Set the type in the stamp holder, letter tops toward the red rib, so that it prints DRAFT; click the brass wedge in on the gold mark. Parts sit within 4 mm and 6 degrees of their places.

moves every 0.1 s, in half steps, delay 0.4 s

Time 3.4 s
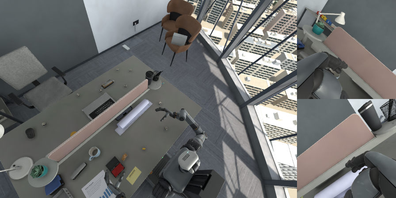C559 R557788377412529463462502592096t517487622i529606624m506607625r482607621e675823338 L471771252507525597600497494096t517513622i529394624m506393625r482393621e535835180

hold
R500496500 L500496500
R500484500e500484500 L500484500e500484500
R500470500e501468498 L500470500e502468501
R500456500e500458500 L500456500e500458500
R500448500e499454506 L500448500e492452498
R500448500e499454506 L500448500e493452496
R500454500e501456503 L500454500e496456498
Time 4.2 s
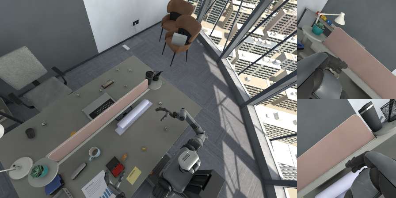C559 R557787377412529463462502592096t517487622i529606624m506607625r482607621e675822339 L471770252507525597600497494096t517513622i529394624m506393625r482393621e534833180

R500458500e500458500 L500458500e500458500
R500458500e500458500 L500458500e500458500
R500458500e500460500 L500460500e502460501
R500460500e501460498 L500462500e504460502
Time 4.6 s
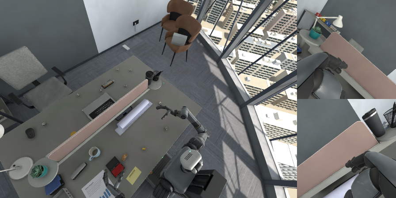C559 R557775377412529463462502592096t517487622i529606624m506607625r482607621e675812339 L471758252507525597600497494096t517513622i529394624m506393625r482393621e533823179

R500462500e502460496 L500460500e504460502
R501466498e501460494 L500464500e507462504
R500476500e500470491 L500476500e511472504
hold
